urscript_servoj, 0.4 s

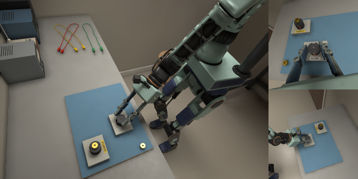R joints -51 38 -31 132 -18 -32 -148, 531 204 71, 65 25 -71, 35 -94 0, 41. Torso joints 403. Camera 642 518 645, -26 -59 -76, -96 27 12
servoj([-0.8947, 0.6553, -0.5450, 2.3125, -0.3212, -0.5607, -2.5756])
rq_move(178)
set_torso([0.403])

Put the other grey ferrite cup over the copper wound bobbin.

servoj([-0.8955, 0.6601, -0.5456, 2.3126, -0.3179, -0.5666, -2.5763])
rq_move(160)
